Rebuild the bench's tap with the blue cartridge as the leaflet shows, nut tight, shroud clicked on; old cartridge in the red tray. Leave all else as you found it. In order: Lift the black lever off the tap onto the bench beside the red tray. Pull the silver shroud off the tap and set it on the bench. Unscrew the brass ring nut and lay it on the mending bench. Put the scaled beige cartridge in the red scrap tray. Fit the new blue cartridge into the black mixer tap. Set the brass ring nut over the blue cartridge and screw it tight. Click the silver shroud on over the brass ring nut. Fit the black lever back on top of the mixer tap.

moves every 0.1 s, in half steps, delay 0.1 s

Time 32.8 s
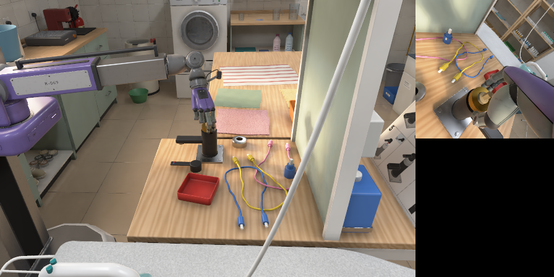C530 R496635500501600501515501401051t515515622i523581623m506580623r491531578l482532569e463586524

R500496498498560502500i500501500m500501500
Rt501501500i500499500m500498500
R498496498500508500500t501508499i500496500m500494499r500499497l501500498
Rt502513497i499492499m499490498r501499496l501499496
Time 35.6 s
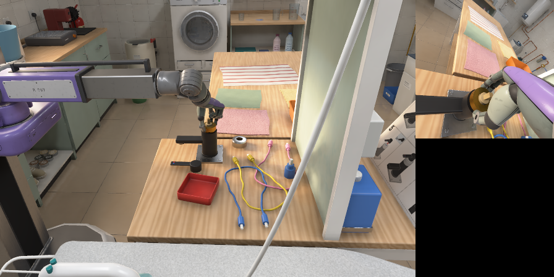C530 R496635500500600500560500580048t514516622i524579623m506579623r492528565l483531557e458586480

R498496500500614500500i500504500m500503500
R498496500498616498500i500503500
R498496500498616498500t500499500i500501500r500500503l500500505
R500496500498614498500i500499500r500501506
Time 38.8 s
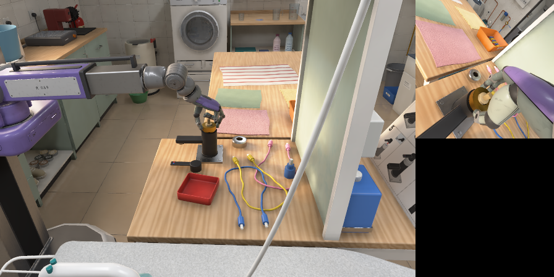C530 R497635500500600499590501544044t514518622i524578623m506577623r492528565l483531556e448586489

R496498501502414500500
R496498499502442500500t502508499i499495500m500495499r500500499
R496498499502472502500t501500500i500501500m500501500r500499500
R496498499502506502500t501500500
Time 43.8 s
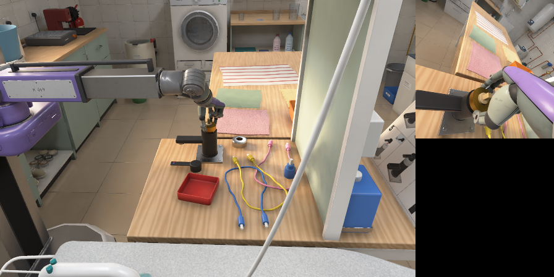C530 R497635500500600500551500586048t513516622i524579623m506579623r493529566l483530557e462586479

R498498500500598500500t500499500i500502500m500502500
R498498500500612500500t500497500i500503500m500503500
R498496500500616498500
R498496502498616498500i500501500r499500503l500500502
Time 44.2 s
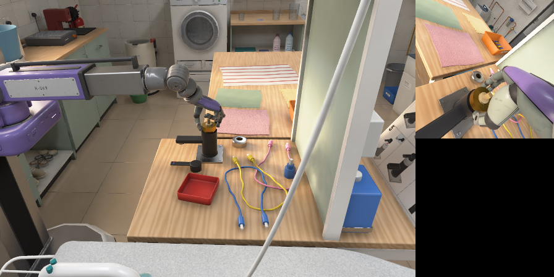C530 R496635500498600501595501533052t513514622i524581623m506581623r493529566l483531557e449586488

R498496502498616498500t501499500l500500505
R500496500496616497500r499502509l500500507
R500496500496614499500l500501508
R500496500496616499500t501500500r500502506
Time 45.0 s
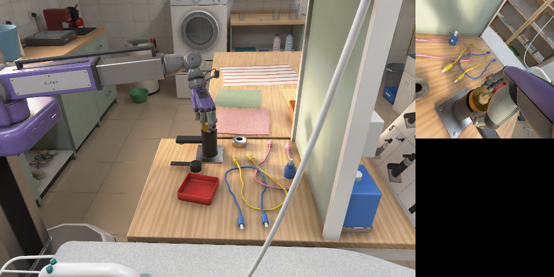C530 R496635500501600501523501403050t515514622i524579623m506581623r492531578l482532570e458586522

R500496500498584502500t500499500i500500501m500495500
R498496500498556502500t501501499i499499500m500498499
R498498500500526502500t501508499i499495500m500496499r500499497l501500498
Rt501515497i499491499m500492498r500499496l501499496
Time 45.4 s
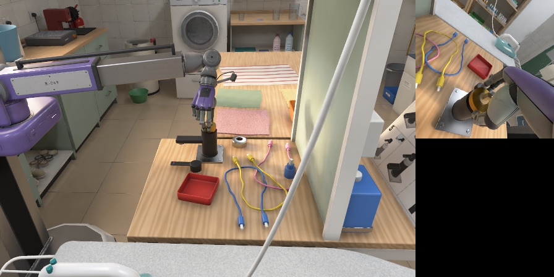C530 R497635501501600500472500404048t515515622i524579623m506578623r492531578l482532570e475586525

Rt501515497i499491499m500491498r500499496l502499496
Rt501515497i499489499m500490498r500499496l502499496
R498498498500494500500t502515497r500499496l502500496
R498498498500472500500r500499496l501499496
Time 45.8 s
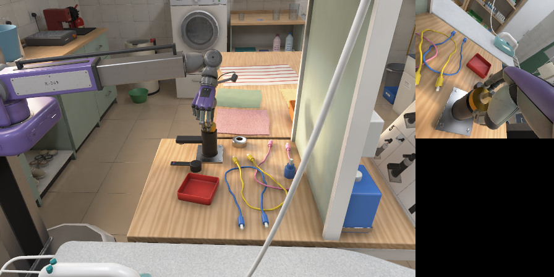C530 R497635501500600500471500404045t514517622i524577623m506577623r492530574l483531565e476586525

R498498500500444500500i499490499r500499496l501499496
R498498500500416500500r500499496l500499496
R498498500500396500500r500499496
R498498500500388498500r500499496
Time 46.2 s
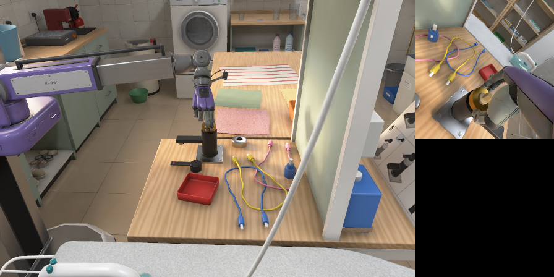C530 R497635500499600500517500402045t515517622i524577623m506577623r492528569l484530560e466586525

R498498500500386498500r500500496l500501499
R496498499502384498500
R496498499502384498500
R496498499502384498500t500515497r500500497l501501499
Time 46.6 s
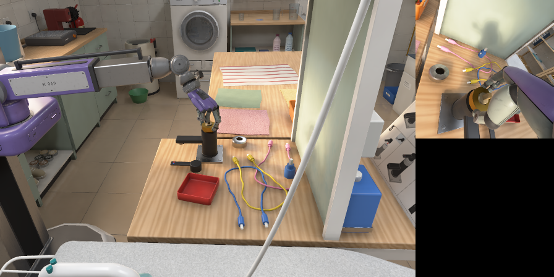C530 R496635500498600500584501446045t516517622i524578623m506577623r492528566l483531558e448586513

R496498499502384498500
R496498499502386498500
R496498499504386499500
R496498499504386499500
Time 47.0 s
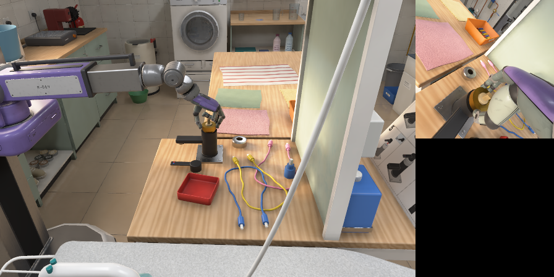C530 R497635500499600498596501526045t514518622i524578623m506577623r492528564l484531556e445586495

R498498500504390501500
R498498500502406500500
R496498499502430500500t502511498i499493499m500493498
R496498499502460500500t500503500i500498500m500498500r500500499
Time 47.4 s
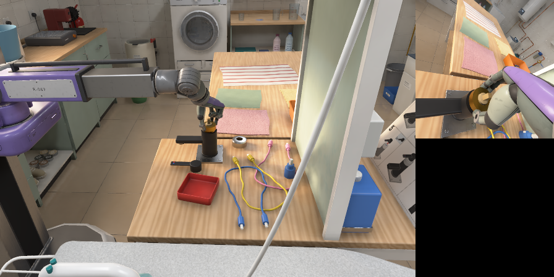C530 R497634500501600499555500584045t514517622i524577623m506577623r492528564l484531556e458585481

R496498499502490502500t500501500i500501500m500501500r500500501
R496498499502524502500t499500500i500501500r499500500
R498498500502556500500t500500499i500501500m500501500r500500499
R498498500500588500500t501499500i500501500m500501500r500500499
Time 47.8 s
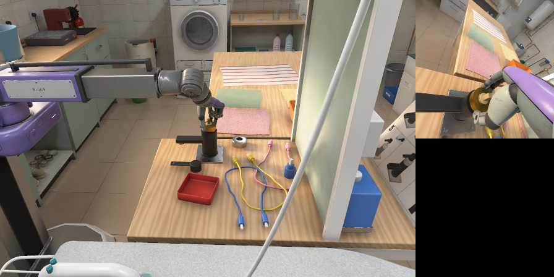C530 R496635500500600500555500583048t513516622i524579623m506579623r492528565l484531556e461586479

R498498500500606500500t501497500i500503500m500503500
R498496500500614500500i500503500
R498496500498616498500
R498496500498616498500r500500503l499500502
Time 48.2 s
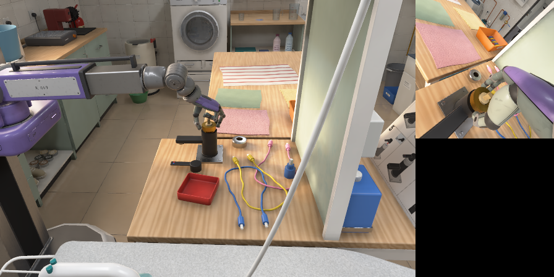C530 R496635500498600501597502523053t514513622i524582623m506582623r492528565l484531556e447586490

R500496500498616498500r499501506l499500508
R500496500496616497500t501500500r499500506l500500506
R500496500496616499500r499502507l500500509
R500496500496616499500r500502505l499501505
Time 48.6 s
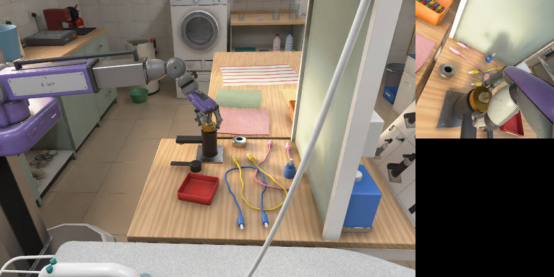C530 R496635501499600501583502444054t515513622i524582623m506582623r492529571l483531562e445586509

R502496498496618499500t500501500i500498500m500498500r500503506l499501508
R500496498496616499500t500504500i500495500m500495500
R500496498498612500500t500504500
R500496500498594502500t500504500i500495500m500495500
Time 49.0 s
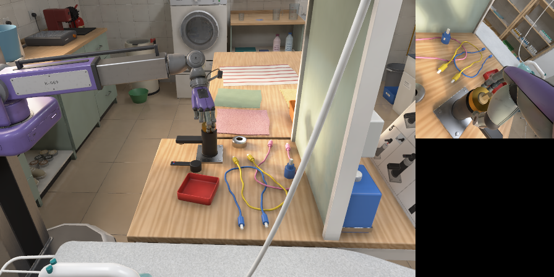C530 R496635501500600501514501401049t515515622i524579623m506579623r492532578l482532570e461586523

R500496500498572502500i499500500m500494500
R498498498500540502500i500499500m500497499r500499499l501500500
R498498498t502508499i499496500m500494498r500499496l501500497
R498498500500502500500t502515497i499492499m500491497l502499496
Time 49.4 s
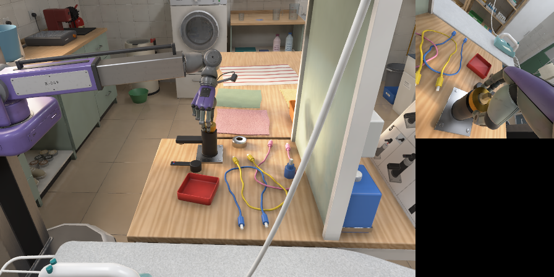C530 R496634500500600500471500404048t514516622i524579623m506578623r492532578l482532570e475585525

Rt502516497i499492499r500499496
Rt502516497i499490499m500490498r500499496l502499496
R498496498500486500500i499491499r500499496l501499496
R498496498500462500500t501515497r500499496l501499496
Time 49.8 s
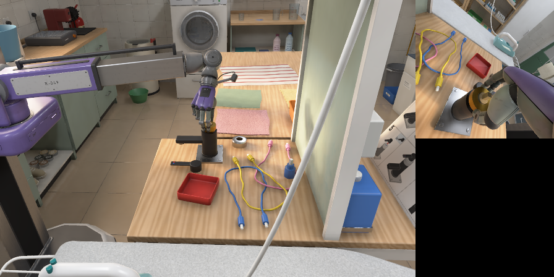C530 R496635501500600500472500404045t515517622i524577623m506577623r492530574l483531565e476586525

R498498498500432500500r500499496l501499496
R498498500500406498500m500491498r500499496l501500497
R498498500500392498500
R498498500500386498500r500499496l500501498
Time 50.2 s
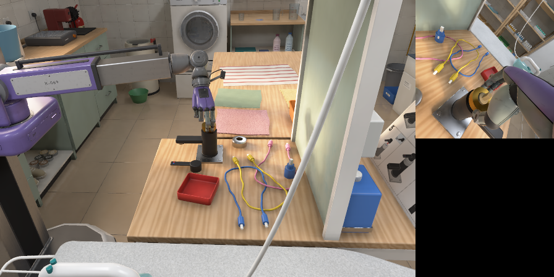C530 R496635500499600500526500403045t515517622i523577623m506577623r492529569l484530560e464586524

R498498500500384498500
R498498500500386498500t501514497r500500496l500501498
R498498500502386498500
R496498499502386498500
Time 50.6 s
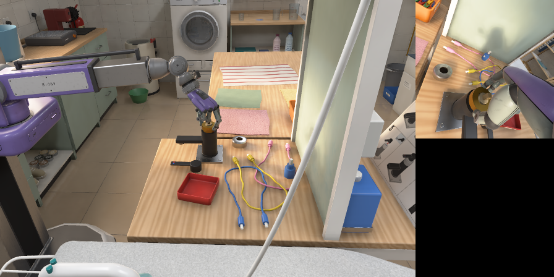C530 R497635500499600499589501454045t514517622i523577623m505577623r492529566l483531558e447586512

R496498499502386498500r500500497
R498498500504384499500
R498498500504398499500
R496498499504420499500
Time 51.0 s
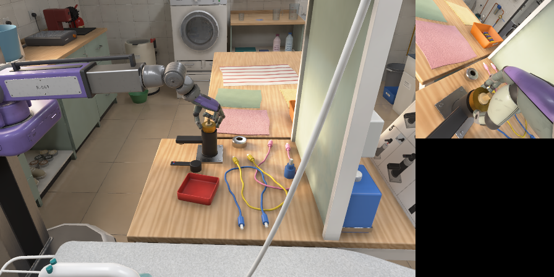C530 R497634500500600499594501534045t514517622i523577623m506577623r492529564l483531557e446586493

R496496499502450500500
R498494500502480500500
R496490499
R496484499
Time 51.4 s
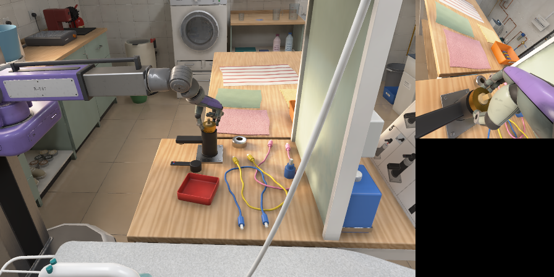C530 R497634500501600499580500560045t514517622i523577623m506577623r492529564l483531557e451585485

R498476500
R498468500
R498464498
R498462498
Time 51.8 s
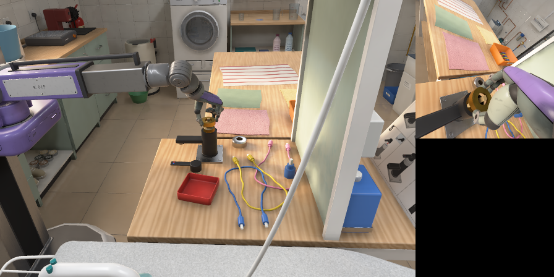C530 R496629501500600500580500560045t515517622i524577623m506576623r492529564l483531557e451582485

R498466500
R498472500
R498484500
hold
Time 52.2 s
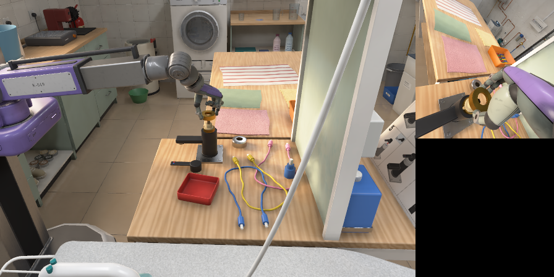C530 R496623501500600500580500560045t515517622i524577623m506576623r492529564l483531557e451576485

hold
hold
R496494499500498500500
R494484501
R487476504500498500500
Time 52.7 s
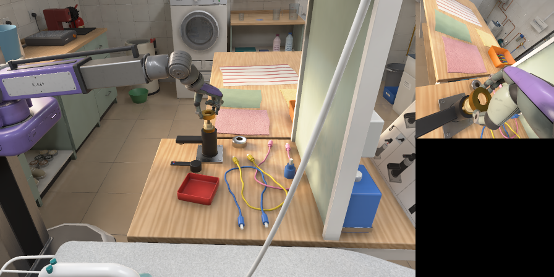C530 R496623501500600500580500560045t515517622i524577623m506576623r492529564l483531557e451576485

R473486516500494500500
R455506529500488500500
R437522543500484500500
R423528551500482500500
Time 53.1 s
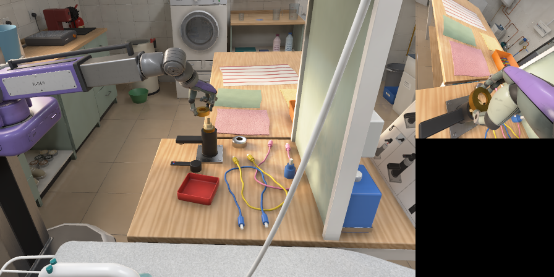C530 R490622505500600500576500565045t515517622i524577623m506576623r492529564l483531557e447575487

R415532553500480500500
R417538554498480500500
R428548545498482502500
R444560534500486502500
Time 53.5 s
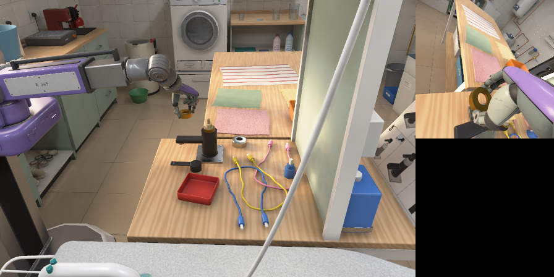C530 R473630517501600498566500575045t515517622i524577623m506576623r492529564l483531557e433581495

R464576523502490502500
R482590511t502515497i499493500l501500500
R493594503500498500500
R496588499
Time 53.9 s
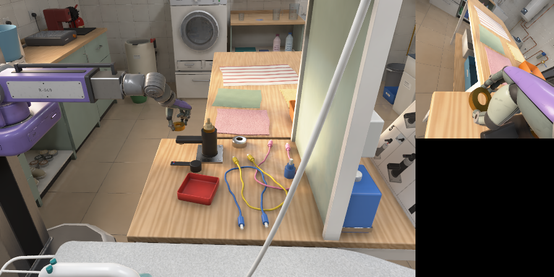C530 R467647521500600499562501579045t515517622i523577623m506576623r492529564l483531557e427594499

R498570498
R498550498
R498530500
R498516500t501511498i500494499m500494498
